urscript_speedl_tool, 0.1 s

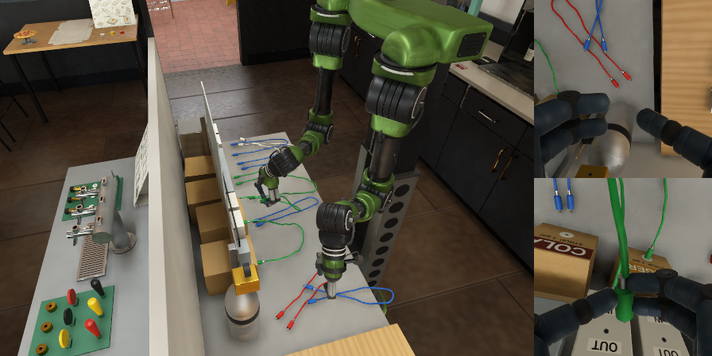R -25 947 935, -14 98 -12, 61 -1 -79, 8, tips 0 -12 126, 12 11 129, -12 13 130. L 149 879 545, -5 98 17, 6 17 -98, 22, tips 0 20 130, 12 -19 131, -12 -20 130. Base. Camera 1229, -1 66 75, 100 2 0

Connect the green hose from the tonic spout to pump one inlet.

speedl(in_tool([-0.090, 0.191, 0.053, -0.15, -0.21, 0.20]), a=5) # right
rq_move(255) # right
set_thumb([0.000, 0.000, 0.000]) # right
set_index([0.000, 0.000, 0.000]) # right
set_middle([0.000, 0.000, 0.000]) # right
speedl(in_tool([0.000, 0.000, 0.000, 0.00, 0.00, 0.00]), a=5) # left
rq_move(209) # left
set_thumb([0.000, 0.000, 0.000]) # left
set_index([0.000, 0.000, 0.000]) # left
set_middle([0.000, 0.000, 0.000]) # left
set_base([0.000, 0.000, 0.00])
